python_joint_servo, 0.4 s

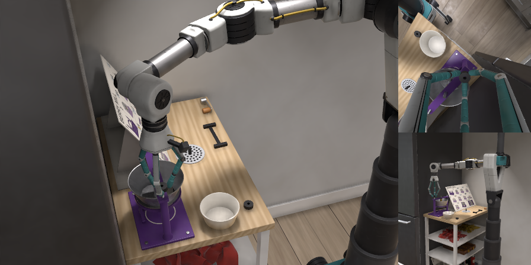R joints 84 15 -89 46 -94 86 -157, 691 -64 208, 0 0 -100, 99 14 0, 23, tips 0 -17 199, 15 9 199, -16 10 199. Torso joints 525. Base. Camera 857 849 1109, -23 -75 -62, -95 32 -4
arm.servo_j([1.473, 0.266, -1.548, 0.801, -1.641, 1.497, -2.745])
arm.gripper.move(0.023)
arm.move_thumb(0.000, -0.017, 0.199)
arm.move_index(0.015, 0.009, 0.199)
arm.move_middle(-0.016, 0.010, 0.199)
torso.move(0.525)
base.move(0.000, 0.000, 0.000)

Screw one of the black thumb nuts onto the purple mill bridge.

arm.servo_j([1.461, 0.262, -1.552, 0.793, -1.643, 1.484, -2.818])
arm.gripper.move(0.008)
arm.move_thumb(0.000, -0.008, 0.196)
arm.move_index(0.002, 0.001, 0.194)
arm.move_middle(-0.004, 0.002, 0.195)
